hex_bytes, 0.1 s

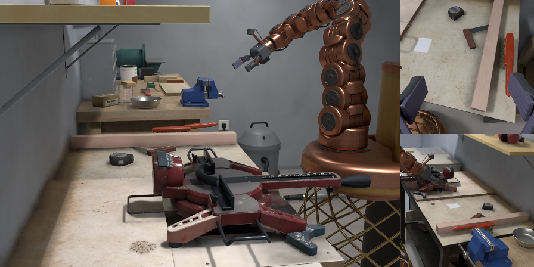R 158 183 1845, -76 56 -32, -38 0 92, 96. Camera 500, 0 24 97, 100 0 0

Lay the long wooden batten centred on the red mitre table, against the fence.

80B8428CF81D7B882A000
